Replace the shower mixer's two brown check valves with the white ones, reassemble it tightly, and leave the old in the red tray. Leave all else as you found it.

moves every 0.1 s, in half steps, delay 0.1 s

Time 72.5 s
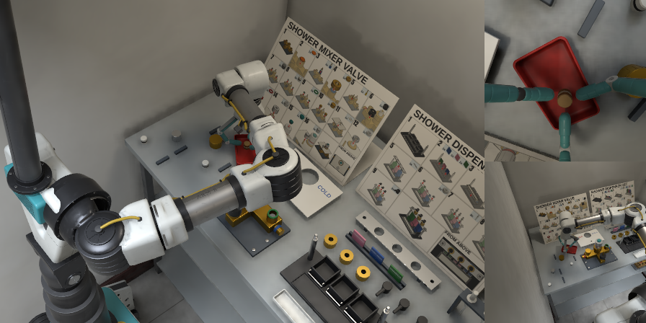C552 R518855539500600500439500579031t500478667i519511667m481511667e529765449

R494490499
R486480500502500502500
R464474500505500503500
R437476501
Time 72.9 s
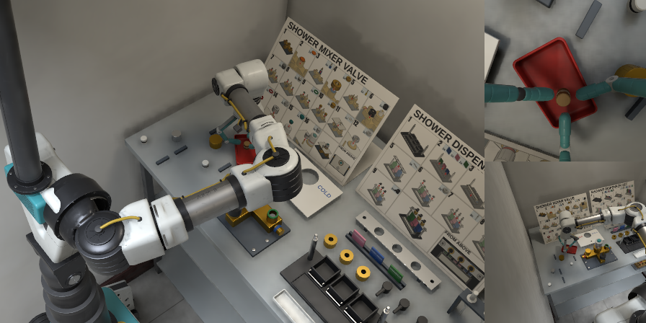C552 R516853540499600501439499579031t500478668i519511667m481511667e529764449

R405480502e492484512
R379484504e484482527
R363488505e478482538
R355490505e475484543
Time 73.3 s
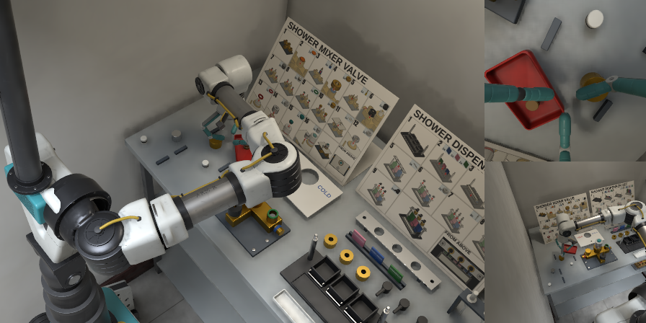C552 R500850540499600503439497579031t500478668i519511667m481511667e527762452

R354492503e472488547
R352494503e466488552
R352498503500500502500
R353500505
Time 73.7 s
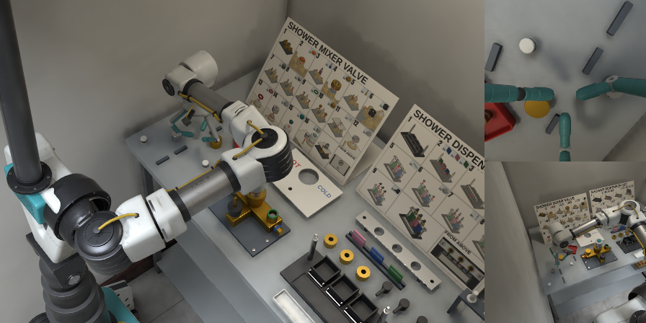C552 R477849541499600503439497579031t500478668i519511667m481511667e522759461

R353504505
R354508503
R363512503e443502569
R377516503
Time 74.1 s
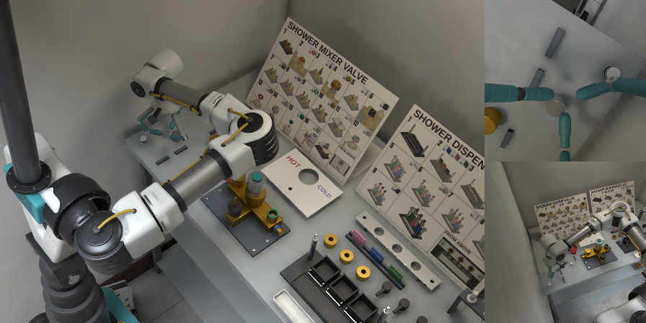C552 R458850542499600503439497579031t500478668i519511667m481511667e516759469

R407522502
R437524501
R465520500
hold
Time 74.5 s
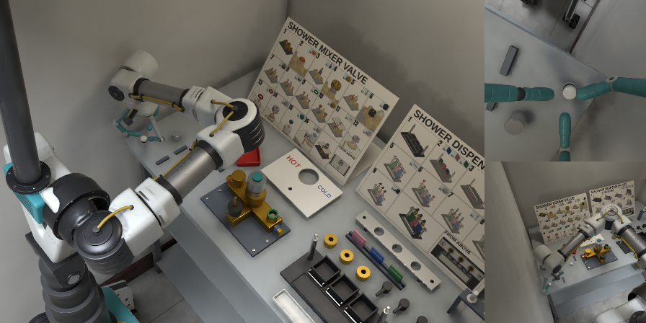C552 R443853543498600503439497579031t500478668i519511667m481511667e508760478

hold
hold
hold
hold
